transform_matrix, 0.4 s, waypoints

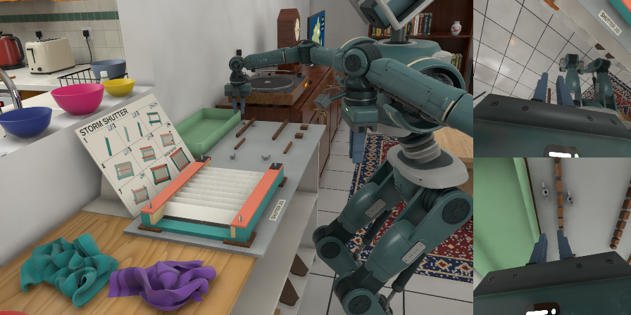R 439 -599 99, 1 0 -100, -95 30 -1, 21. L 255 330 253, 0 0 -100, -8 -100 0, 18. Base. Camera 570 1146 616, -6 -92 -39, -100 8 -5
right matrix: -0.300 -0.954 0.006 0.439 -0.954 0.300 0.002 -0.599 -0.003 -0.005 -1.000 0.099; gripper: 0.021
left matrix: 0.997 -0.077 -0.002 0.255 -0.077 -0.997 -0.003 0.330 -0.002 0.003 -1.000 0.253; gripper: 0.018
base: 0.000 0.000 0.000

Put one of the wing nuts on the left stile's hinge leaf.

right matrix: -0.280 -0.960 0.003 0.414 -0.960 0.280 0.000 -0.669 -0.001 -0.003 -1.000 0.088
